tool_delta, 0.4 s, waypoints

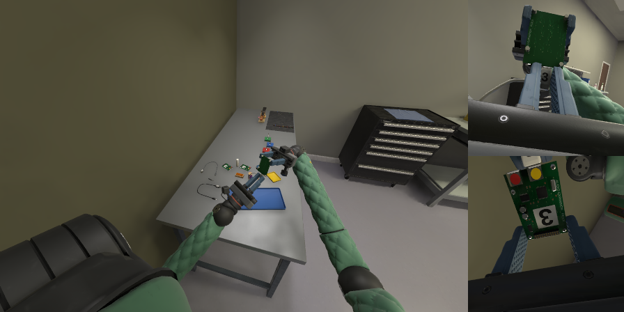R 132 377 490, -79 -27 -54, 57 -2 -82, 49. L 105 451 463, 72 -48 50, 58 1 -82, 14. Camera 785, 0 59 81, 100 0 0

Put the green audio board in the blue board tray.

R504500500500501500490 L494501495500502500486
